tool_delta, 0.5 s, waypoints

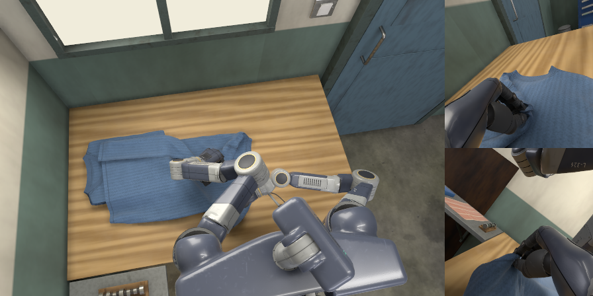R 32 1188 244, -58 77 -27, -70 -64 -32, 0, tips 13 44 124, 22 54 127, 3 46 124, -12 47 122, -28 48 109. L 15 1282 458, 36 93 -2, -62 22 -75, 0, tips 14 -38 124, 21 -52 126, 5 -49 125, -12 -47 121, -28 -49 109. Base. Camera 1314, 1 92 39, 100 -2 0

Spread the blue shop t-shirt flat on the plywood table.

R500500500t507535480i497475488m502492496 L499502500500500500500t506463480i497524488m500511494r500500500l500500500 B500500500
